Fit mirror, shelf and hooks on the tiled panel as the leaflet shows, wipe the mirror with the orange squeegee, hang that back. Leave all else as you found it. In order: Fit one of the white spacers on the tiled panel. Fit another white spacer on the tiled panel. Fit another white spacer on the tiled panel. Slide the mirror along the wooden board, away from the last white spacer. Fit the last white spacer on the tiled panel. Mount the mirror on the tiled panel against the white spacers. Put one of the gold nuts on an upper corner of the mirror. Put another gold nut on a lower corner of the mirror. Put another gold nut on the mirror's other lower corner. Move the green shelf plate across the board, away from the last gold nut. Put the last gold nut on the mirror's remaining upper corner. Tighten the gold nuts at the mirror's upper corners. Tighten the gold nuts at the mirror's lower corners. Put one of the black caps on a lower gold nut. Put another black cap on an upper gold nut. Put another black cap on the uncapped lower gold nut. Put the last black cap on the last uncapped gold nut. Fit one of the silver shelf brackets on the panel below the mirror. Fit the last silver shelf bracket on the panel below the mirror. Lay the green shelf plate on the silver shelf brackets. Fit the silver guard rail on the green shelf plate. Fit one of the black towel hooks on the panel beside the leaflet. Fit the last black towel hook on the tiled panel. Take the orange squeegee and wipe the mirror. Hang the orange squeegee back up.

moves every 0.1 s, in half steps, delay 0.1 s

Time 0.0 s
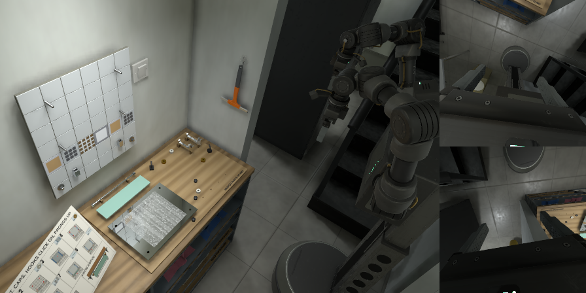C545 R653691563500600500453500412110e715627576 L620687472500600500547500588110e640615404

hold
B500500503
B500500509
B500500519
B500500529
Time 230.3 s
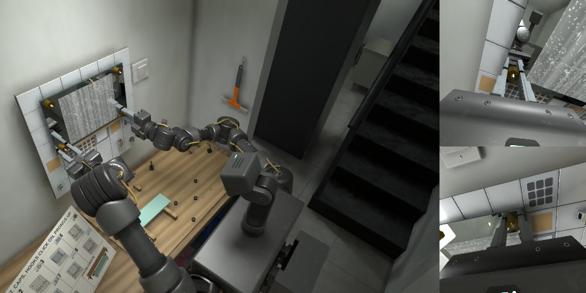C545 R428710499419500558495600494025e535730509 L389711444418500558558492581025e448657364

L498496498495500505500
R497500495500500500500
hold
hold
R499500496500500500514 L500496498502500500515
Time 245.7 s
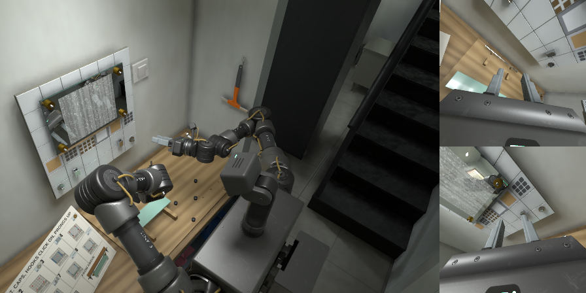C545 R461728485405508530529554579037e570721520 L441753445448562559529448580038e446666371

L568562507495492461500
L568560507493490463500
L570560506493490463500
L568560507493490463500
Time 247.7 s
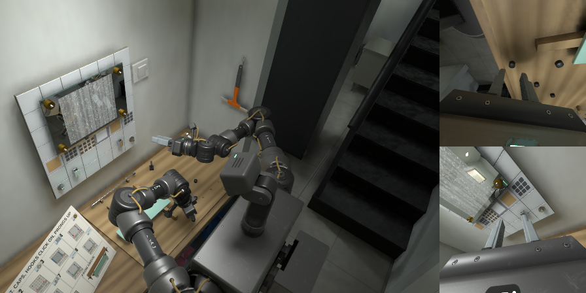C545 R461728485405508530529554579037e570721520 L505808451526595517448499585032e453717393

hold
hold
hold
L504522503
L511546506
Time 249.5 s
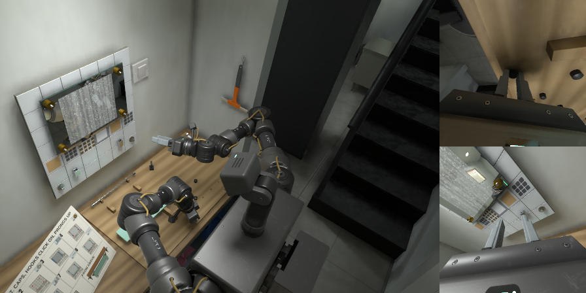C545 R461728485405508530529554579037e570720520 L508821453526595516448500585017e458727396

L472416486
R500500498 L460404482501500504500
L440402482513502512500
L423412485523504521500
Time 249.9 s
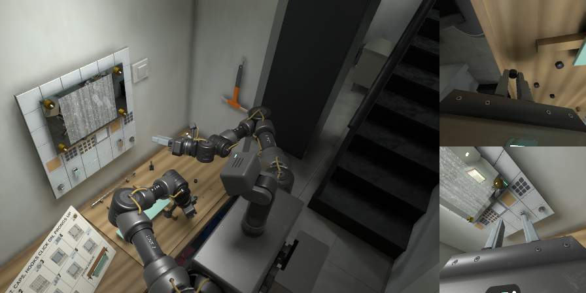C545 R461728485405508530529554579037e570721520 L503805450525595517447499585017e451716392

L413418486529504526500
L409420487528504530500
L409420487526504530500
L409420487526504530500
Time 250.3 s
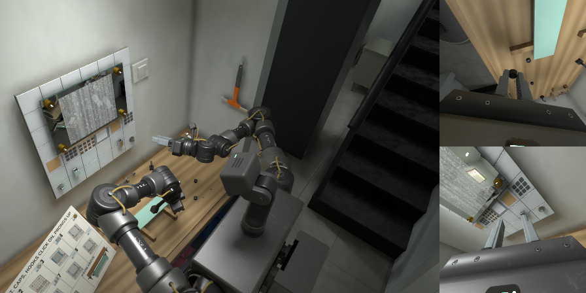C545 R461728485405508530529554579037e570721520 L486788447510593534452474584017e441700382

L409420487526504532500
L407418487526504534500
L407418487524502534500
L409418486524502532500e482444437
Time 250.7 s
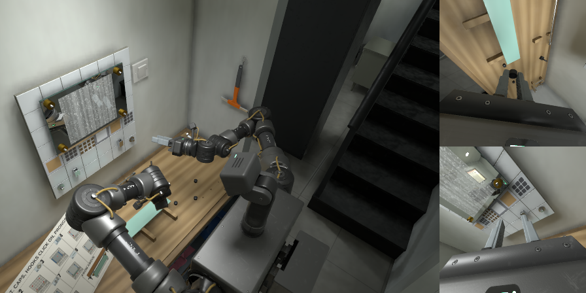C545 R461728485405508530529554579037e570721520 L467771445491585551463449578017e434686370

L407416485524502534500
L407416485523500536500
L409416486521498535500
L409416486521498535500
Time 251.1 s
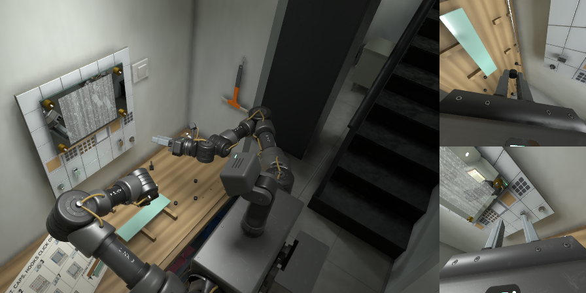C545 R461728485405508530529554579037e570720520 L448754442473571565479430568017e430676356

L409416484519498535500
L407416483519498535500
L407414483519498537500
L408414481519496537500e483498431
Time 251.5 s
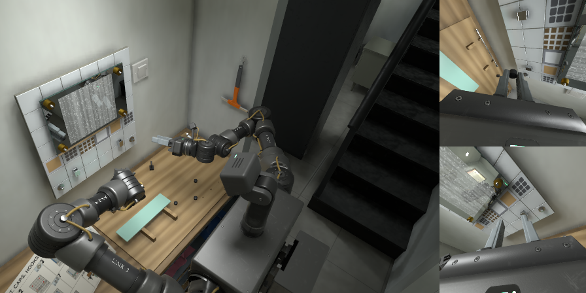C545 R461728485405508530529554579037e570720520 L430737439457553573497418557017e426672343

L410414482519494537500e485500433
L414414482519494537500
L426426484516494532500
L437440485513494526500
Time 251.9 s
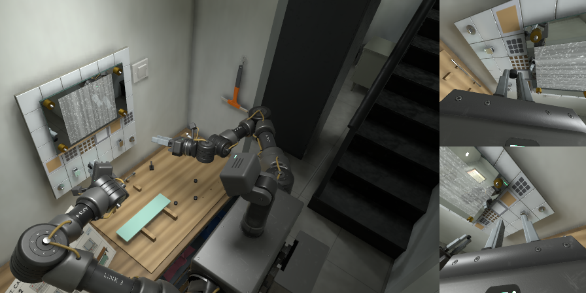C545 R461728485405508530529554579037e570720520 L411719436443529577518413546017e423673329

L457458490508496517500
L475474494505498511500
L490488499503500506500
hold
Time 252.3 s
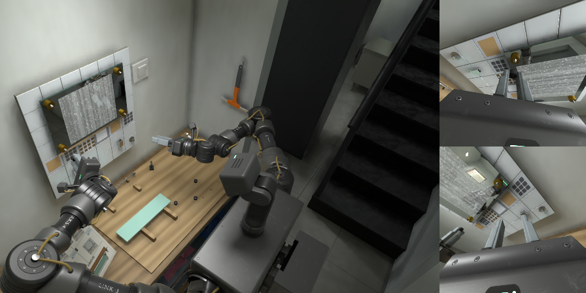C545 R461728485405508530529554579037e570720520 L401710433438517577528413542017e421675322

hold
hold
hold
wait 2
L490502513
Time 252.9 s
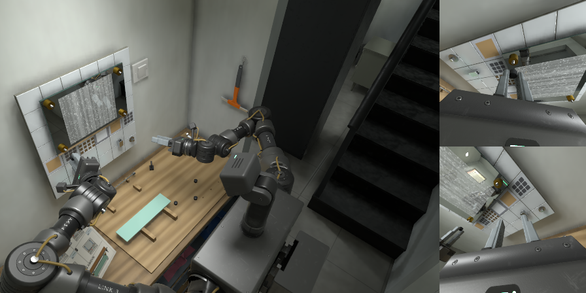C545 R461728485405508530529554579037e570720520 L401709433438515577529413541017e420676321

L480506526
L478508529500500498500
L478508525
L483502520
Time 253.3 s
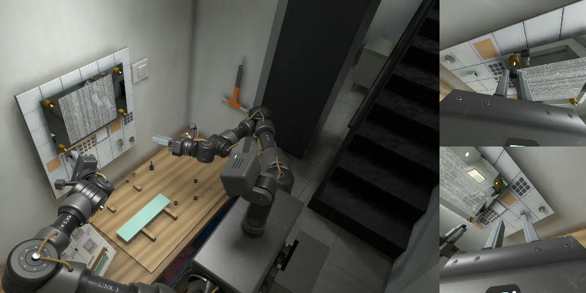C545 R461728485405508530529554579037e570720520 L398710437438516577529413541017e420678324

L486500512
L489498507
L491500505
L493500505e503492505
